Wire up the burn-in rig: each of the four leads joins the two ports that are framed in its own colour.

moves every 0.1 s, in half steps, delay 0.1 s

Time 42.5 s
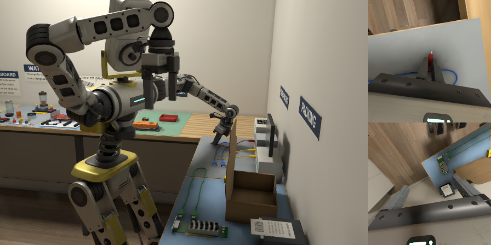C516 R482546456500600500542500591110e412509451 L535646668464590524555500584010e493565672

L524456486500558500500
L526468486500566502500
L528476484502568502500
L530480482500566500500
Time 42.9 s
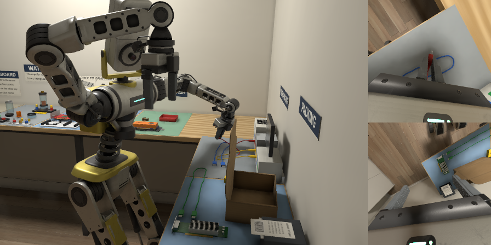C516 R482546456500600500542500591110e412509451 L540637666476590537584500554010e491564673

L532482480500566500500
L532484480500568500500
L532488478500568500500
L534492476498566500500
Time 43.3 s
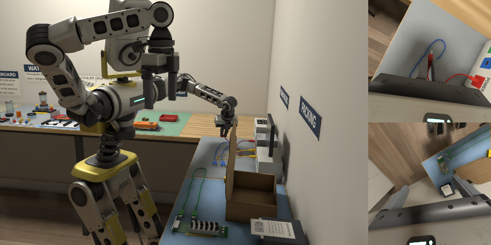C516 R482546456500600500542500591110e412509451 L547633661497590544600500505010e489564674

L536494474498566500500
L534498472500568500500
L534500470500568498500e486506502
L536502470500568498500e486508504
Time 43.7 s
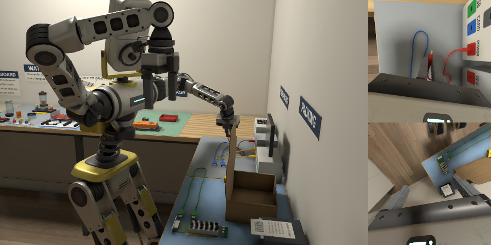C516 R482546456500600500542500591110e412509451 L554632656519590539589501455010e487564675

L536502470500568500500
L532504468500568500500
L530504468500568500500
L532504468500568500500
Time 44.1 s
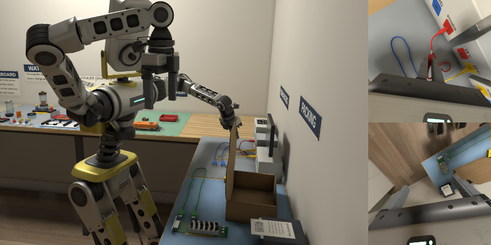C516 R482546456500600500542500591110e412509451 L562632649537590525555500417010e485565675

L530508468500566500500
L528512468500564500500
L524516472500556500500
L518520478500544500500
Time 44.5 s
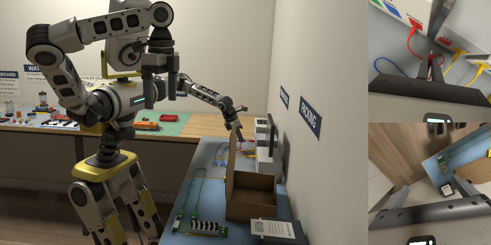C516 R482546456500600500542500591110e412509451 L569634642544590504508500400010e486564675

L510524488500528500500
L504522496500512500500
L500514500
hold
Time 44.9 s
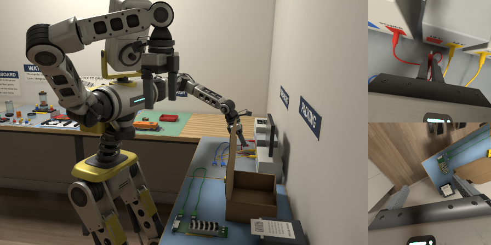C516 R482546456500600500542500591110e412509451 L571639638544590494485500401010e488564674

hold
hold
hold
L512498496500502500500
L524496496500504500500
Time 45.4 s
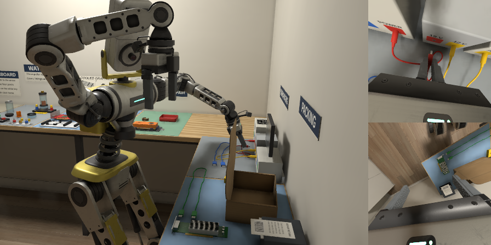C516 R482546456500600500542500591110e412509451 L571639638543590494485500401010e488564674

L524498496
L520500496
L518500498
L518500498
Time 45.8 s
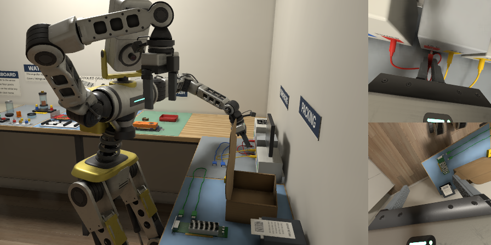C516 R482546456500600500542500591110e412509451 L577639637543590493484500401010e493564673

L520500496
L520500496
L524502494498502496500
L528502494
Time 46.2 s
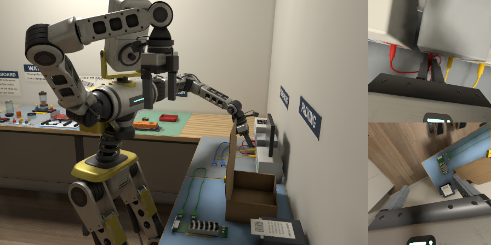C516 R481546456500600500542500591110e412509451 L579639637543590493484500401010e496564671

L522502494498500494500
hold
L522500494
hold
L520500496
L512498496500502496500
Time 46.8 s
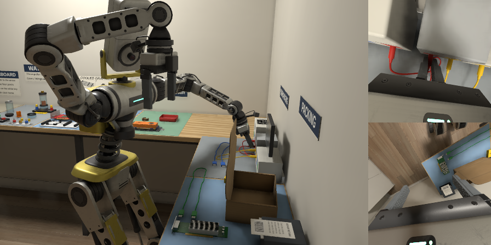C516 R481546456500600500542500591110e412509451 L580639637543590493484500401010e497564671

L502498498500502498500
hold
L502498496
hold
